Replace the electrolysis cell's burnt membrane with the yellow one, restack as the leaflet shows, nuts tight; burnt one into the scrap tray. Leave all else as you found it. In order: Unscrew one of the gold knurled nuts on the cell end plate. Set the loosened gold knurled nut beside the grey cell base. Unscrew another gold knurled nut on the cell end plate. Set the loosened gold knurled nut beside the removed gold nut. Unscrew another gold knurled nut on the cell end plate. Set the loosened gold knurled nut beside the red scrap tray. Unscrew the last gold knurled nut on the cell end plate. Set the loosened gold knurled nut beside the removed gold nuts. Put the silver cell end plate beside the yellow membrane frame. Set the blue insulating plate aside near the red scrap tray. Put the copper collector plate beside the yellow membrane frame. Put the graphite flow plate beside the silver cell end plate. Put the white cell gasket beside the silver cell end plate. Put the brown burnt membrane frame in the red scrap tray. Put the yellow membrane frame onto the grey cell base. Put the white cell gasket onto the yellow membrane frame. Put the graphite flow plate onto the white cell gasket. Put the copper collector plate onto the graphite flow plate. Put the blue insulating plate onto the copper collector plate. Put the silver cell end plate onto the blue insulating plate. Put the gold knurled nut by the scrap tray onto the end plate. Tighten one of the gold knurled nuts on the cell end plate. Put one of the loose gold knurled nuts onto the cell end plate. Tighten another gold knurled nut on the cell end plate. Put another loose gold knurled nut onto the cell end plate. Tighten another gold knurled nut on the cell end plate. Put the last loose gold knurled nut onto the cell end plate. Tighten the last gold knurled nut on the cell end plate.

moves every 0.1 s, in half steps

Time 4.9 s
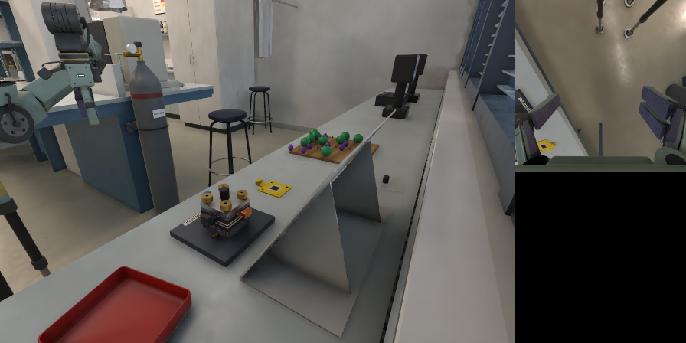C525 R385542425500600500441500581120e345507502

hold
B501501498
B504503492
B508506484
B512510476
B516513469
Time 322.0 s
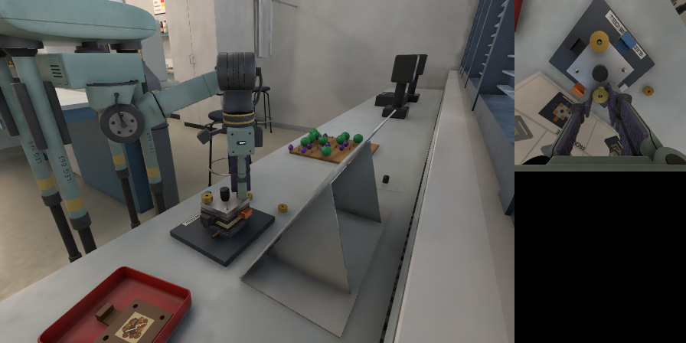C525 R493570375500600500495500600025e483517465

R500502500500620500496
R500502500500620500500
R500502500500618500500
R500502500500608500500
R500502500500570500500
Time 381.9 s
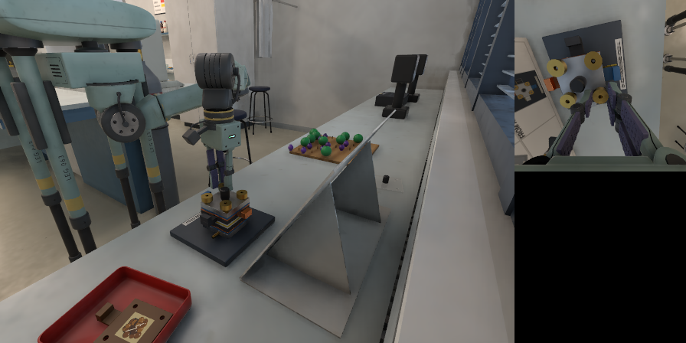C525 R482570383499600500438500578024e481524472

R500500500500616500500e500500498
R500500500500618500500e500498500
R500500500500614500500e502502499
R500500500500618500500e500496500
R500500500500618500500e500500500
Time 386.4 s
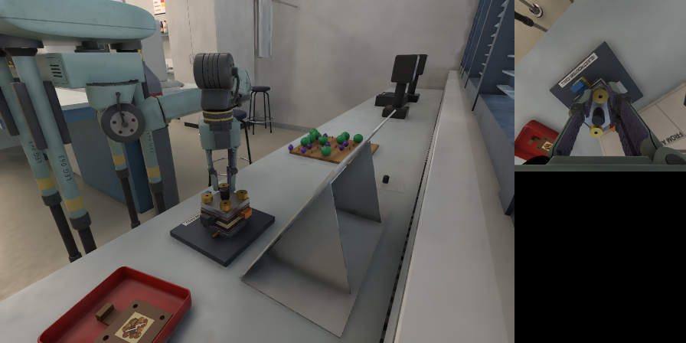C525 R481570383500600501595500532024e483529471

R500500500500402500505
R500500500500382500500e483454510
R500500500498382500500
R500500500498386500500
R500500500500386500500e478448505
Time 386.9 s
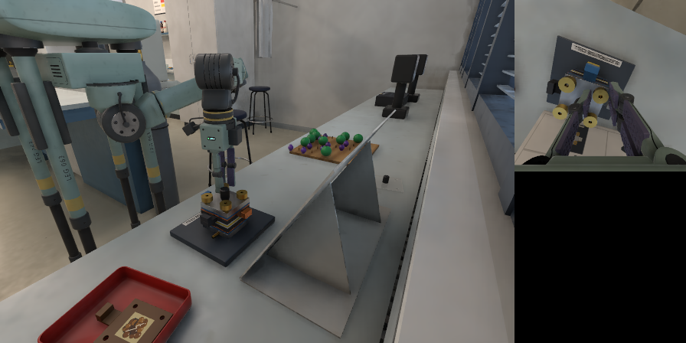C525 R481571383500600500516500599029e479518473

R502498500500384500500e483460502
R502498499500382500500e493484503
R500500500500382502500e501506502
R502500500500382500500e497496503
R502500500500386500500e498498501
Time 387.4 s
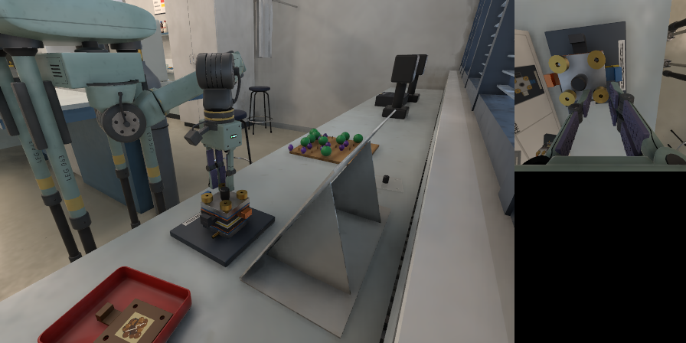C525 R482570383500600500419500559029e476512473

R500500500500386500500e496494501
R500500500500382500500e500502502
R500500500500382500500e500500502
R500500500500384500500e502504500
R500500502500398500492e500502500
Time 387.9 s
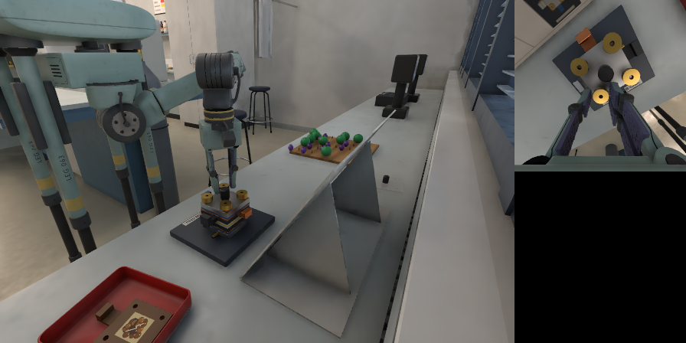C525 R482570383500600499411500455029e476512474

R500500500500480500500e510524500
R500500500500570500500
R500500500500608500500
R500500500500614500500
R500500500500616500496
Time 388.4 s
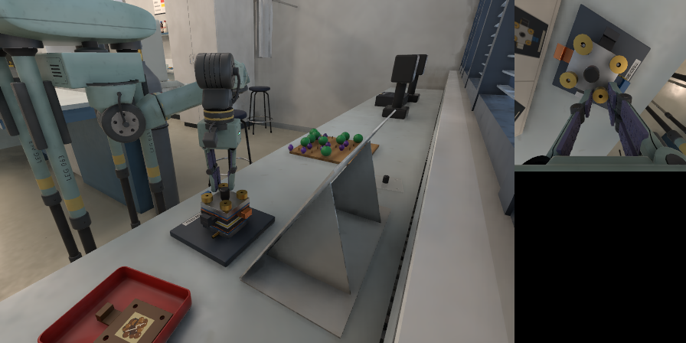C525 R482570383500600500403500524024e480522473

R500500500500616500500e505512497
R500500500500616500500e500500498
R500500500500618500500e498492500
R500500500500616500500e502504499
R500500500500616500500e500498500
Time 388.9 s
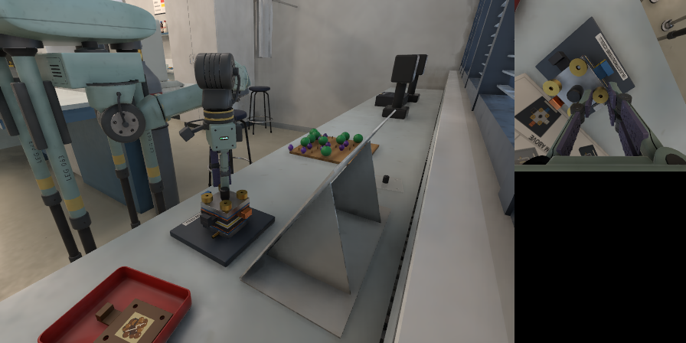C525 R482570383499600500478500597024e481525472

R500500500500616500500e500498500
R500500500500616500500e498492500
R500500500500618500500e502504500
R500500500500618500500e500498502
R500500500500618500500e502506499
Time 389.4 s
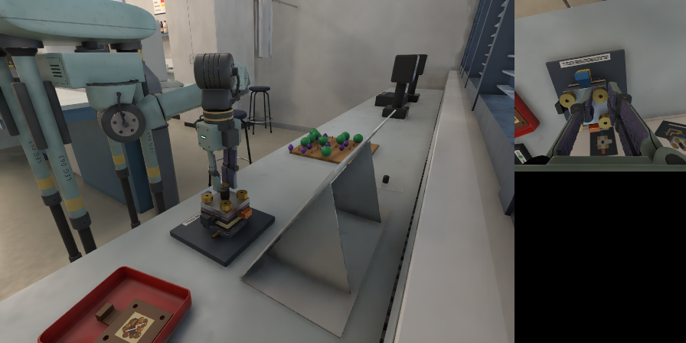C525 R481570383500600501577500564024e481524472

R500500500500600500510
R500500500500518500505
R500500500500430500500
R500500500500390500500
R500500500500384500500e481452510
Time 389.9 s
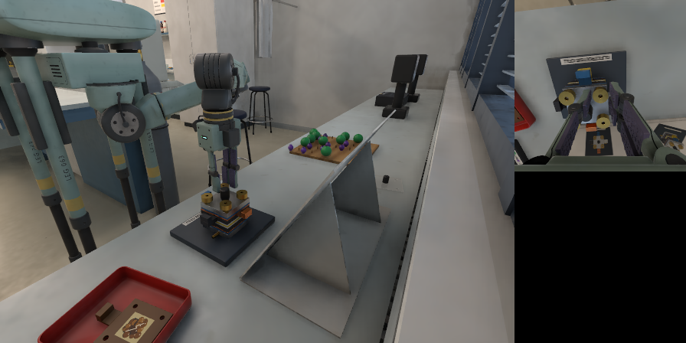C525 R482570383500600501556499583030e480522472

R500500500500384500500
R500498500498384500500
R500500500498384500500e486476505
R504500499500382500500e493486503
R502500499500384502500e500502502
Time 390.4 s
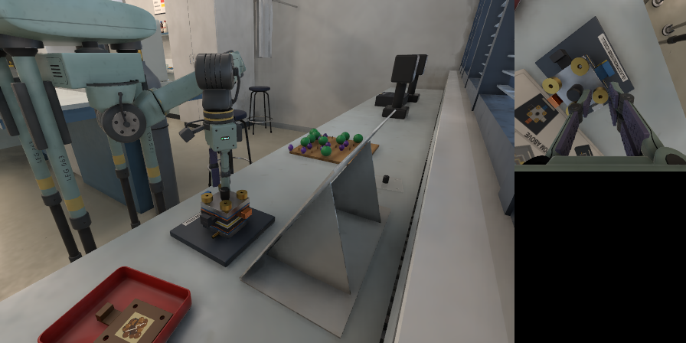C525 R481570383499600500452499588029e476512473

R502498500500384500500e499502504
R502500500500382500500e501506502
R500500500500384500500e501506502
R500500500500386500500e498496501
R500500500500384500500e498496501
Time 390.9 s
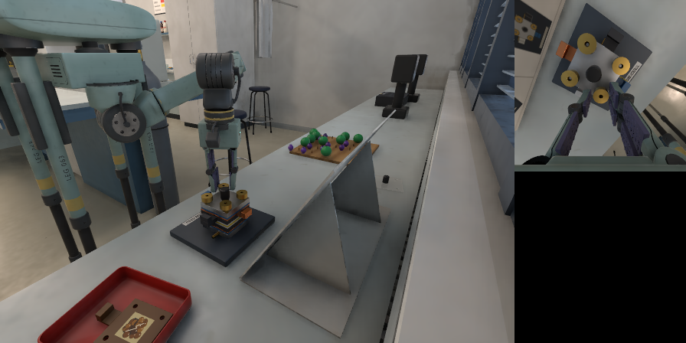C525 R482570383500600499400500496029e476512474

R500500502500384500500e496492501
R500500502500400500492e504510501
R500500500500484500500e517538498
R500500498500568500500
R500500500500608500500
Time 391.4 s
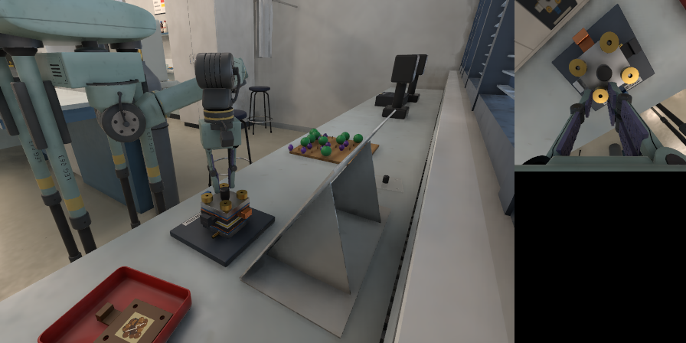C525 R482570383500600499402500479025e478518474

R500500500500618500500
R500500500500618500496e509524496
R500500500500616500500e505512497
R500500500500618500500e500498500
R500500500500616500500e500498500
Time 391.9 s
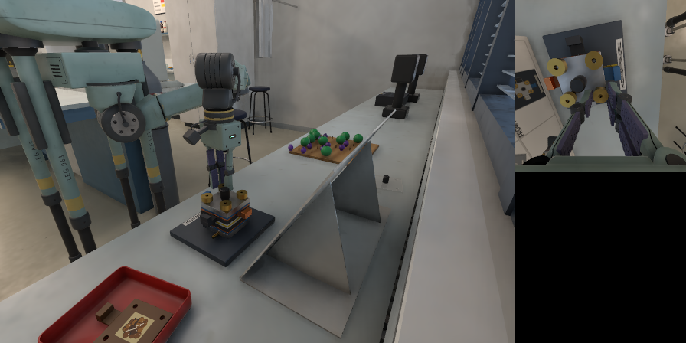C525 R482570383499600500437500578024e481524472

R500500500500618500500e498492500
R500500500500618500500e502504499
R500500500500616500500e500498500
R500500500500618500500e502504500
R500500500498618500500e498496501
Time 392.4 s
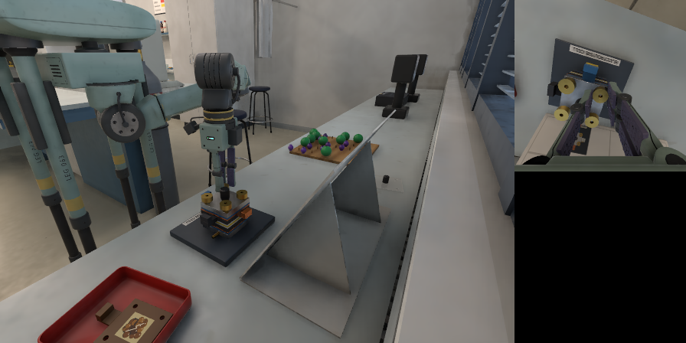C525 R482570383499600501542500591024e481524472

R500500500500616500500e500498502
R500500500500618500500
R500500500500610500500
R500500500500570500500
R500500500500524500500
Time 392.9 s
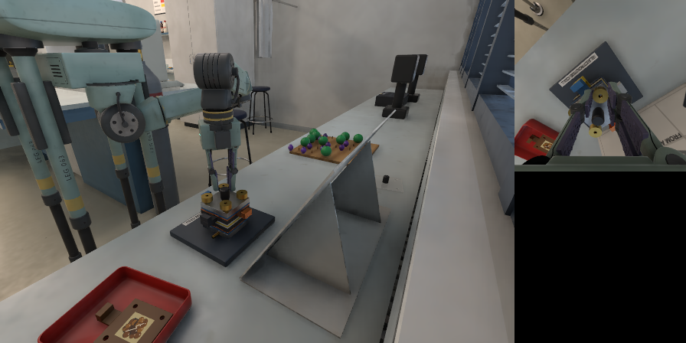C525 R481570383500600501596500528024e483529471

hold
hold
R500500500500450500510
R500500500500400500505e485458511
R500500500500382500500
